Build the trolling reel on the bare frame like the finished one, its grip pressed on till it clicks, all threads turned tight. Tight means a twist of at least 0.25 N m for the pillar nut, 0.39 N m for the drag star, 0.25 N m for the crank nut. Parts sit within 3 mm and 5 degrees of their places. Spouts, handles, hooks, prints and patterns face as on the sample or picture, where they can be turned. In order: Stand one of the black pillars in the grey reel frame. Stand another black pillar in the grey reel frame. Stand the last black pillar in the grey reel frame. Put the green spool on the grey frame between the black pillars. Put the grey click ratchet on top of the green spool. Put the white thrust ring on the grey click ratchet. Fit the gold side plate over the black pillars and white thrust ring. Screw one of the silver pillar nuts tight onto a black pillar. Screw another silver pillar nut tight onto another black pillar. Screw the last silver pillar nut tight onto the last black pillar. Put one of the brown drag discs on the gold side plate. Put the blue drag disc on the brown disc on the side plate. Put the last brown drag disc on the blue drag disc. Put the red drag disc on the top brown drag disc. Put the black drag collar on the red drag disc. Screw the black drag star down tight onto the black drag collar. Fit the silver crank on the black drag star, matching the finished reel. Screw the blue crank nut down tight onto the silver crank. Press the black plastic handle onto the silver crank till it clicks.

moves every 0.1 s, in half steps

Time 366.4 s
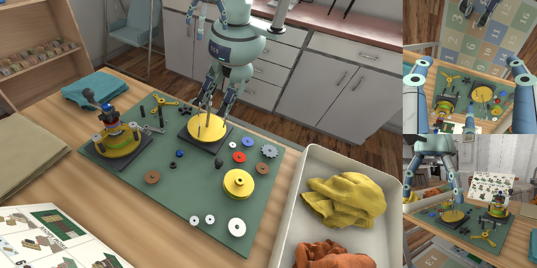C549 R507570441500600501575500434142t500418647i571541647m429541647e533455506

Rt500501500i499500500m501500500
Rt500512500i490494500m510494500
hold
Rt500511500i491495500m509495500
Rt500507499i491495499m509495499
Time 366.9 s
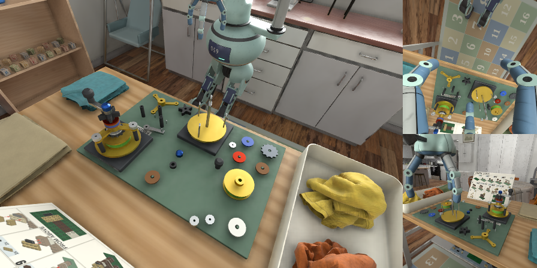C549 R507570441500600501575500434124t500430647i561535647m439535647e533455506

Rt500506500i491495500m509495500
Rt500505500i491495500m509495500
Rt500506500i490494500m510494500
Rt500507500i490494500m510494500
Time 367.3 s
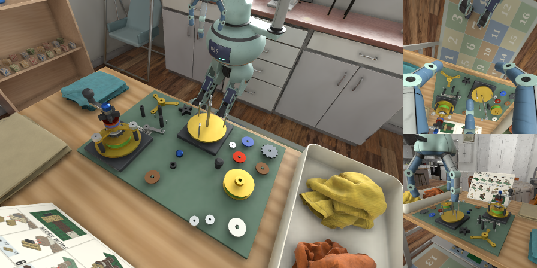C549 R507570441500600501575500434104t500437647i551529647m449529647e533455506

Rt500508500i490494500m510494500
Rt500508500i490494500m510494500
Rt500508500i490494500m510494500
Rt500508500i490494500m510494500
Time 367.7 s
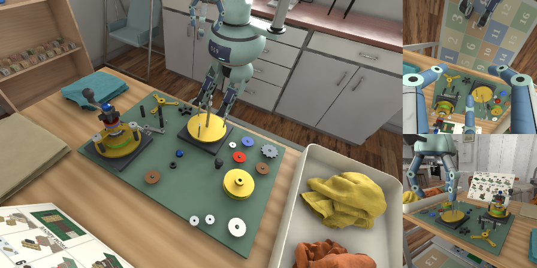C549 R507570441500600501575500434080t500447647i539522647m461522647e533455506

Rt500508500i489494500m511494500
Rt500511500i489494500m511494500
Rt500512500i489494500m511494500
Rt500512500i489494500m511494500
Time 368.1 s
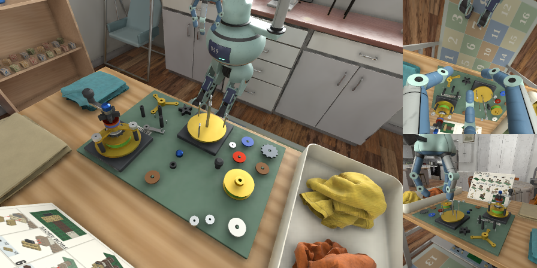C549 R507570441500600501575500434057t500456647i528516647m472516647e533455506

Rt500512500i495497500m505497500
Rt500513500i495497500m505497500
Rt500512500
Rt500508497i486492494m514492494
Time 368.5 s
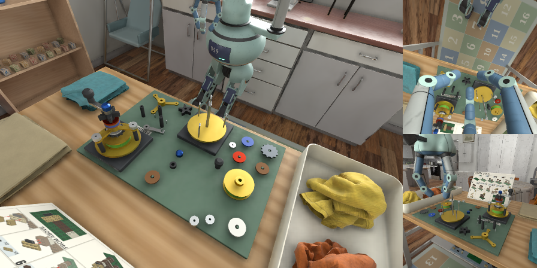C549 R507570441500600501575500434033t500474647i520512647m480512647e533455506

Rt500504500i499499500m501499500
hold
Ri506503502m494503502
hold
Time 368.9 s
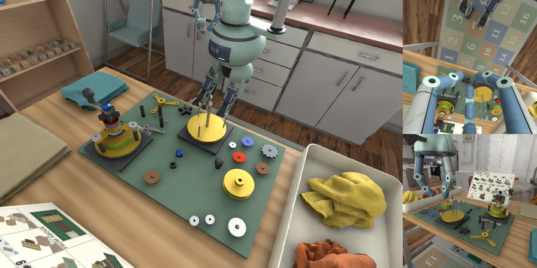C549 R507570441500600501575500434026t500477647i518510647m482510647e533455506

hold
hold
hold
B502503501
B505507503
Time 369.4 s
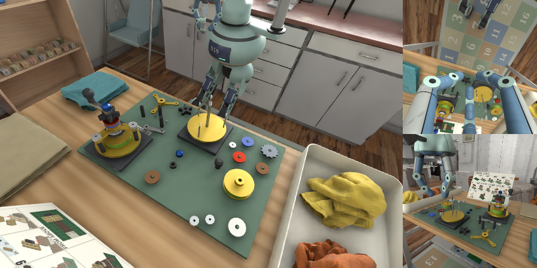C549 R507569441500600500575500434028t500478647i519511646m481511646e533455505

B508511505
B511516507
B513520509
B515524510
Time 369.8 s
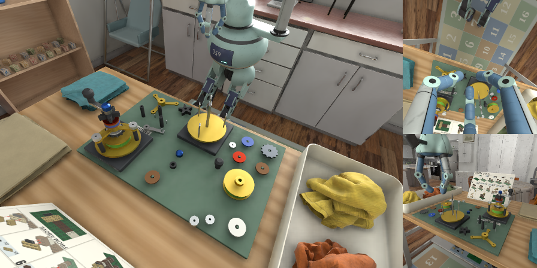C549 R511570431500600500576500435028t500478647i519511646m481511646e535455498

B518527512
B520530513
B522533515
B523535515
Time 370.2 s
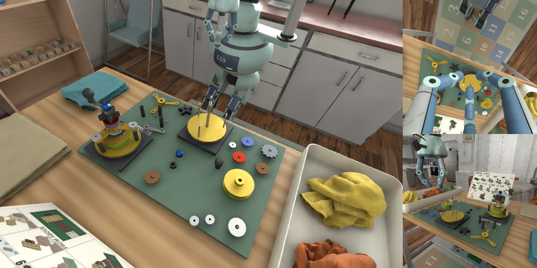C549 R519570414500600500579500439028t500478647i519511646m481511646e541455482

B524536516
B524537516
B525538517
B524537516
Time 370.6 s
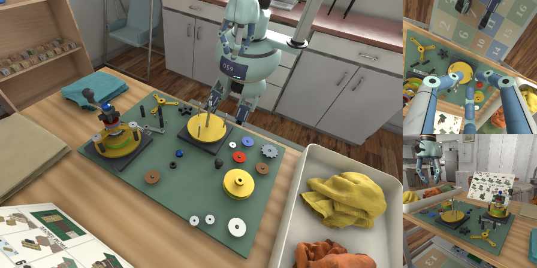C549 R530570394500600501582500443028t500478647i519511646m481511646e548455464

B524537516
B523535515
B522533515
B521531514
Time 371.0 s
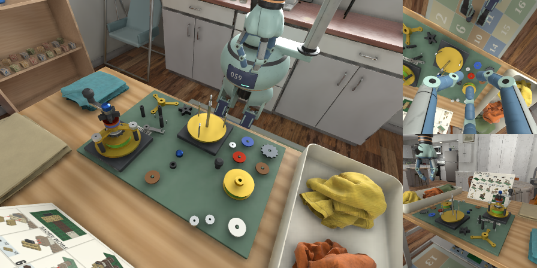C549 R541570376500600501585500447028t500478647i519511646m481511646e556455446

B519528512
B516525510
B514522509
B511517508
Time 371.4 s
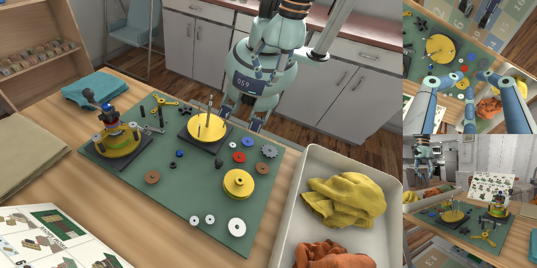C549 R549570364500600501586500449028t500478647i519511646m481511646e562455434

B509513506
B506508504
B503504502
hold
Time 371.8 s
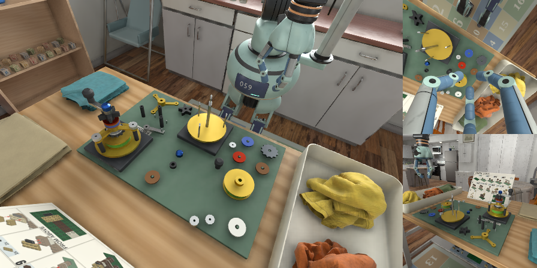C549 R552570360500600501587500450028t500478647i519511646m481511646e564455429

hold
hold
hold
R500488500
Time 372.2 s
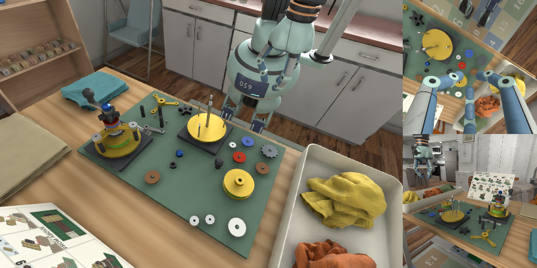C549 R552569361500600501587500450028t500478647i519511646m481511646e564455429

R494478501
R474480506
R450490511500502500500
R427506514
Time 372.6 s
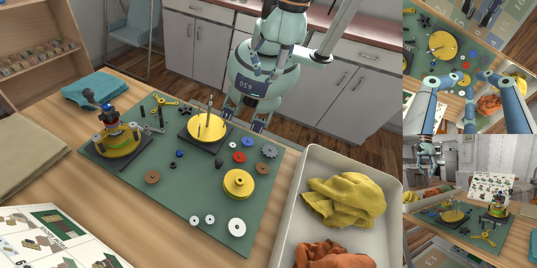C549 R544566362500600500586500450028t500478647i519511646m481511646e564454431

R412520517500502500500
R403530519
R401536519500502502500
R401540521502504502500
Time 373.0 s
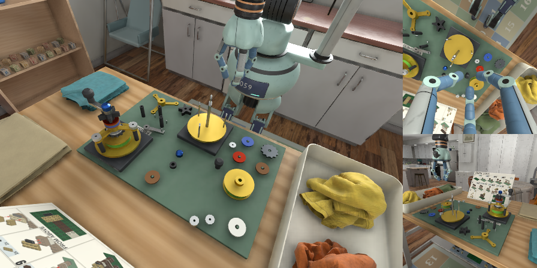C549 R523573366501600500586499448028t500478647i519511646m481511646e559456426

R401542521
R403542519500502502500
R403544519
R405548520500502502500
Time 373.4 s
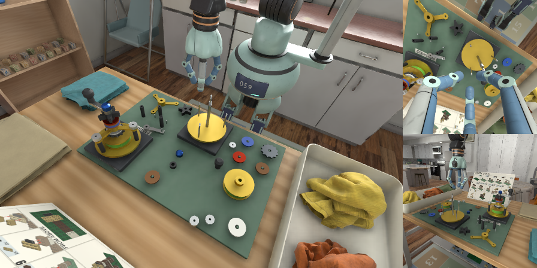C549 R502582371501600500585499447028t500478647i519511646m481511646e548461418

R406552518
R410556519500504502500
R412562517
R418570516
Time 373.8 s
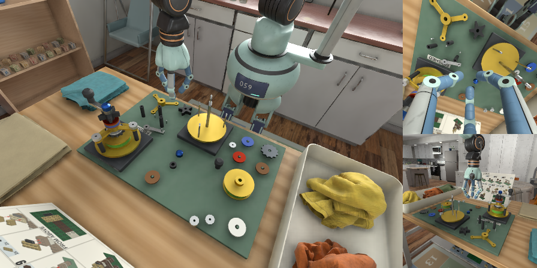C549 R482595375501600500584499445028t500478647i519511646m481511646e534469412

R427578514502502502500
R449580509
R466582507
R483562502
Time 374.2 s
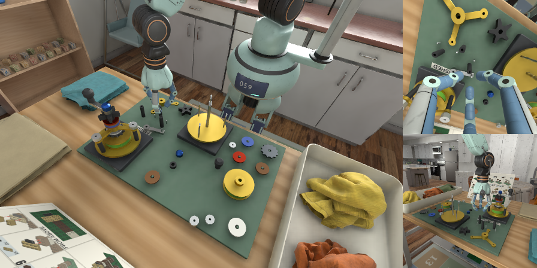C549 R472612377501600501583500444028t500478647i519511646m481511646e520481407

R496538501
R502518500
hold
hold
R500500500
